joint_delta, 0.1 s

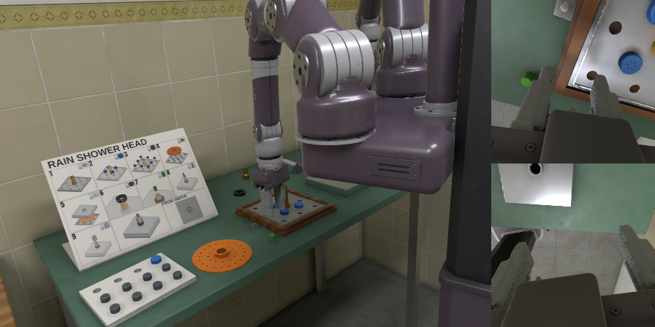R joints 56 14 22 104 1 41 -57, 263 -491 316, 1 0 -100, 0 -100 0, 94. L joints -37 55 21 97 2 7 29, 349 -27 64, 0 0 -100, -10 -100 0, 42. Torso joints 854. Base. Camera -211 756 510, 61 -73 -31, -79 -61 -10

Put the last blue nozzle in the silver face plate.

R500500500500499499500500 L587487507520505487373500 B500500500
